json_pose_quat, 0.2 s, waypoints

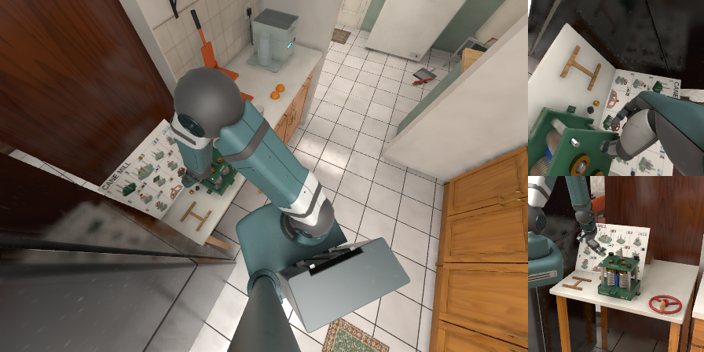R 430 308 204, 55 -24 -80, -5 95 -32, 22, tips 15 21 124, 16 73 125, 6 43 74. Base. Camera -2 151 929, 41 -15 -90, -35 -94 0
{"arm": {"position": [0.430, 0.308, 0.204], "rotation": [0.278, -0.071, 0.946, -0.149], "gripper": 0.022, "thumb": [0.015, 0.021, 0.124], "index": [0.016, 0.073, 0.125], "middle": [0.006, 0.043, 0.074]}, "base": [0.000, 0.000, 0.000]}

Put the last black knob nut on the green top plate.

{"arm": {"position": [0.433, 0.332, 0.197], "rotation": [0.252, -0.170, 0.932, -0.196], "gripper": 0.021, "middle": [0.006, 0.044, 0.075]}}
